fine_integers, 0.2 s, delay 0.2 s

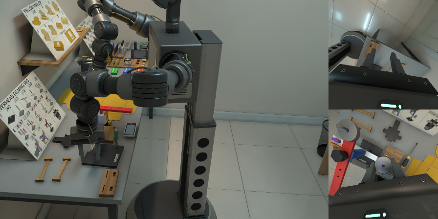R 409 9 290, 23 10 -97, 41 -91 0, 42. L 419 460 257, 0 0 -100, 100 4 0, 42. Base. Camera 338 1418 1002, -16 -85 -50, -99 16 4
40949,913,28952,-29967,-6405,-3912,4225,41936,46025,25723,21756,22655,-45,4180,0,0,0

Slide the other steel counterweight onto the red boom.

44170,7399,34782,-29634,-7400,-3922,3212,41926,46064,25714,21749,22648,-49,4180,1,0,1
